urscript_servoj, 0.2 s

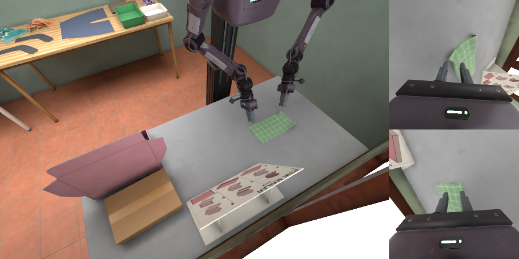R joints -25 3 -35 89 34 -28 -78, 347 -68 57, 59 -2 -81, -80 14 -59, 28. L joints 7 54 -77 94 13 -13 -38, 337 172 53, 53 -39 -76, 69 -33 65, 28. Torso joints 944. Base. Camera 774 -606 885, -52 22 -83, 45 89 -4
servoj([-0.4349, 0.0497, -0.6100, 1.5537, 0.5946, -0.4873, -1.3656]) # right
rq_move(189) # right
servoj([0.1229, 0.9492, -1.3485, 1.6373, 0.2305, -0.2224, -0.6593]) # left
rq_move(189) # left
set_torso([0.944])
set_base([0.000, 0.000, 0.0000])

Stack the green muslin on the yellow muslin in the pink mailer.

servoj([-0.4151, -0.0053, -0.5795, 1.5751, 0.6174, -0.5928, -1.3557]) # right
servoj([0.0965, 0.9476, -1.3131, 1.6850, 0.2268, -0.3094, -0.5555]) # left
